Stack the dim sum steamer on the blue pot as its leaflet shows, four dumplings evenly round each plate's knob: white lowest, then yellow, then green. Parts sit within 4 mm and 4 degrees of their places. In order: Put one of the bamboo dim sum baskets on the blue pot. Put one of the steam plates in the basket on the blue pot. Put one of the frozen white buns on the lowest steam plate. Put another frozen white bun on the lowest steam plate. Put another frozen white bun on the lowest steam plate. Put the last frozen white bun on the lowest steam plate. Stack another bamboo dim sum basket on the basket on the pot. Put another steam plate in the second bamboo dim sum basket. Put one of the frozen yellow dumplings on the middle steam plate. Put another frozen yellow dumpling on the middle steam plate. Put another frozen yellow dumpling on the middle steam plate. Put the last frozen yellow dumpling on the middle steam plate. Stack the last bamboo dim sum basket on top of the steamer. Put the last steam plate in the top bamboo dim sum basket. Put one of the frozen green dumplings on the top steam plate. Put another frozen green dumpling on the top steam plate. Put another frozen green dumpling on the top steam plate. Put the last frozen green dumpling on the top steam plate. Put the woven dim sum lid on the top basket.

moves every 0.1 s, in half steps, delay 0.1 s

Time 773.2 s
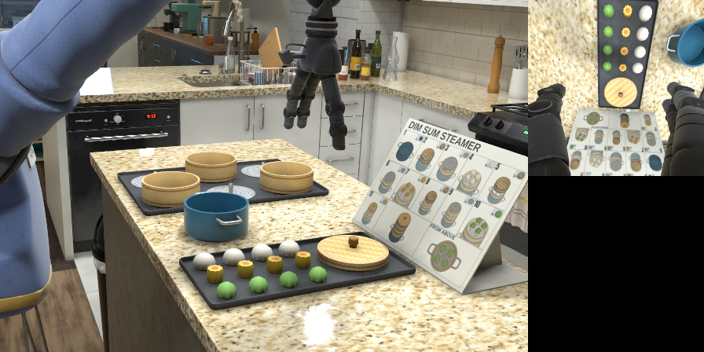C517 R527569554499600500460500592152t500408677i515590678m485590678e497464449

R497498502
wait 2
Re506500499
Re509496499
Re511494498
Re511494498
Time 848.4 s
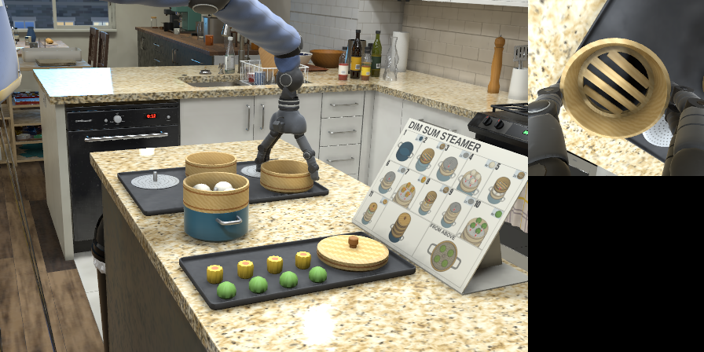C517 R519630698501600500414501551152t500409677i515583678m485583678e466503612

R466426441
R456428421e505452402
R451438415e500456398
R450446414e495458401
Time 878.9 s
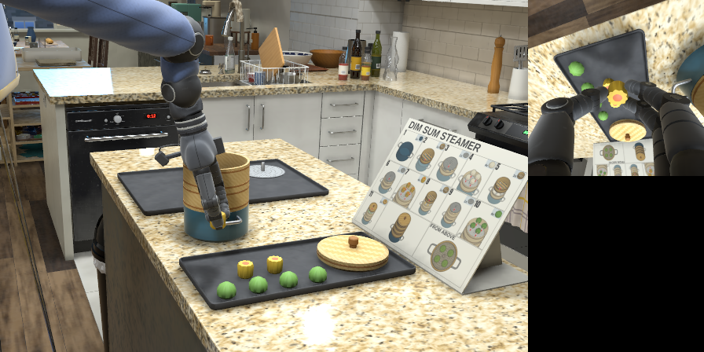C517 R479615553526596501492502600023t500477677i515522678m485522679e399492471

R504434595498512497500e580464557
R504438595497512495500e582452565
R504442597497510495500e580450569
R503448600497510495500e584460581
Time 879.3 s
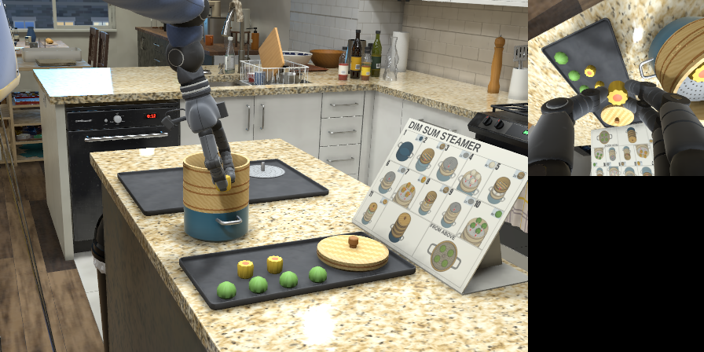C517 R481599574530595496501504600023t500477677i515522678m485522679e415484483

R504452602497510495500e583464586
R504462606497510495500e584464597
R503476605497508495500e579472600
R503502584498506497500e563472588
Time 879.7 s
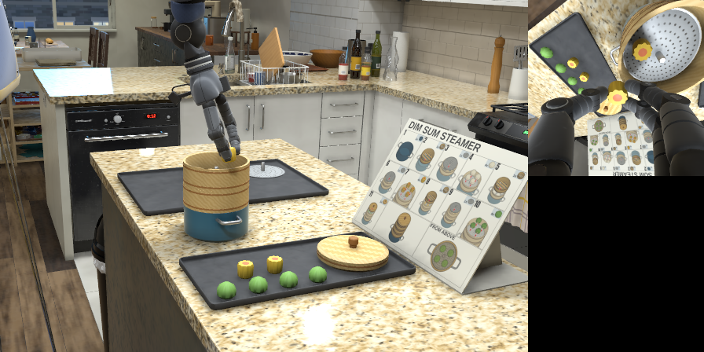C517 R482590595533594492509506599023t500477677i515522678m485522679e434475503

R501532557499504498500e546468575
R499540526501502497500e524486541
R496532509e509508511
R496518500
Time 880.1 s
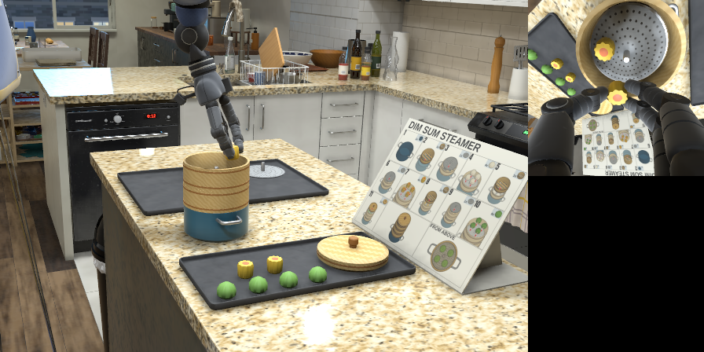C517 R483595608535593489513507599023t500477677i515522678m485522679e445468520

hold
R497498502500500500500
hold
R498498504
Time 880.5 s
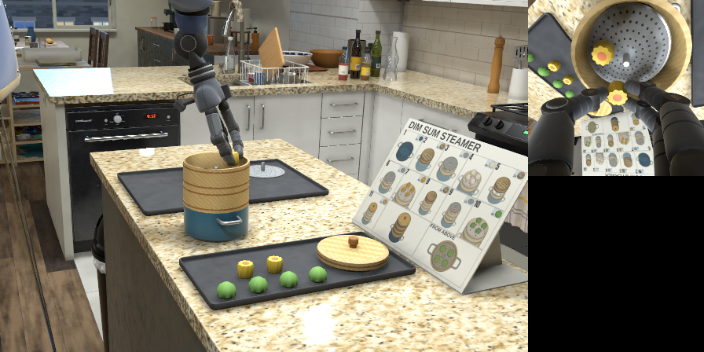C517 R482597607535593490512506599023t500477677i515522678m485522679e445470520

R498508501
R498522501
R498530501
R498530501
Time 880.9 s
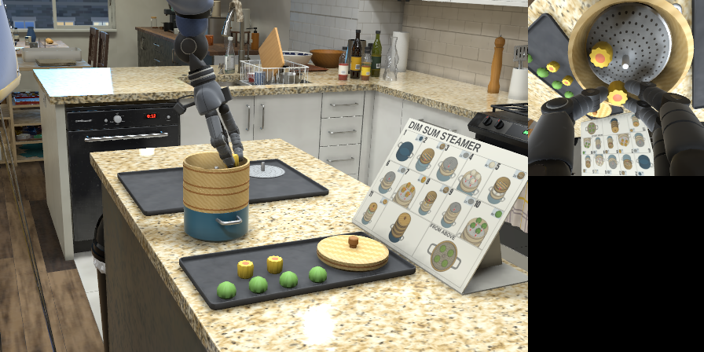C517 R482600608535593490512506599023t500477677i515522678m485522679e446471520

R497524502
R497516502
R498506504
R497502502i500497499m500497499
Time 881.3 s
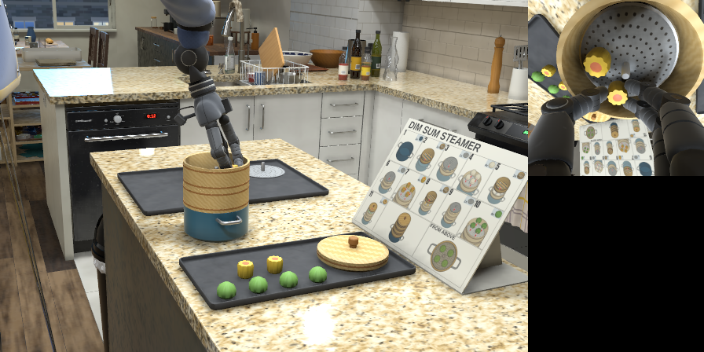C517 R483605608535593490513506599023t500477677i515522678m485522679e447475521

Rt500501500i500499500m500499500
Rt500499500i500501500m500501500
Rt500498500i500502500m500502500
Rt500497500i500503500m500503500
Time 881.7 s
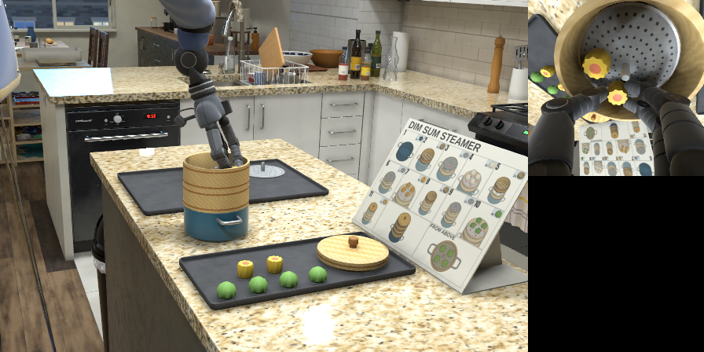C517 R483606608535593490513506599024t500476678i515523678m485523679e447476521

Rt500497500i500503500m500503500
Ri500501500
Rt500499499m500501499
Rt500500499m500500499
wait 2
